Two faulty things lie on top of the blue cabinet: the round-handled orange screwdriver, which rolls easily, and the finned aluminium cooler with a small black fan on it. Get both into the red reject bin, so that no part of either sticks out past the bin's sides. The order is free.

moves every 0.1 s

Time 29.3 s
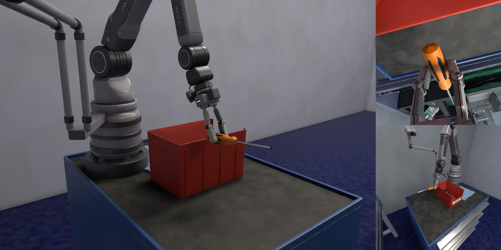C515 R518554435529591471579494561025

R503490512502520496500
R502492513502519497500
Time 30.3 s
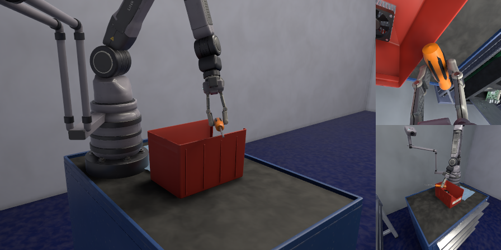C515 R520550453512592462599485495025

R501500521503520501500
R502500521503520501500
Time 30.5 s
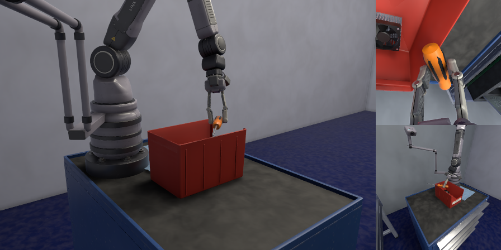C515 R520550457505593463597486480025

R502501520503520501500
R502501520503519501500
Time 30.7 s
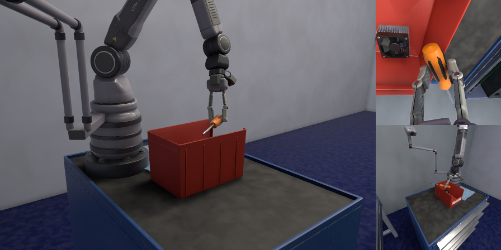C515 R521550462500593464593487466025

R502501519503519501500
R503502518503519502500
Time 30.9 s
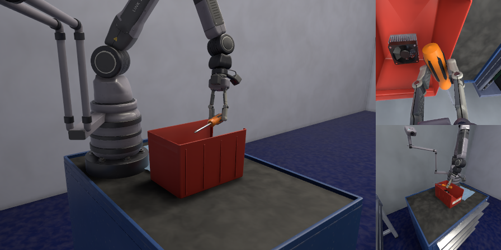C515 R521550465494594467587489453025

R503503517503518502500
R502503515503515502500
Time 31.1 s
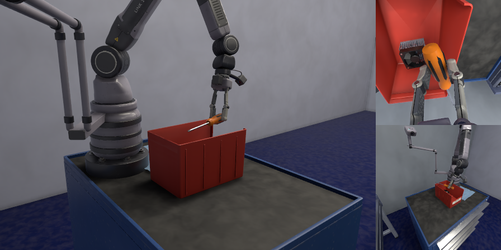C515 R522551469488595470581491442025

R501502510502511501500
R501502506501507501500
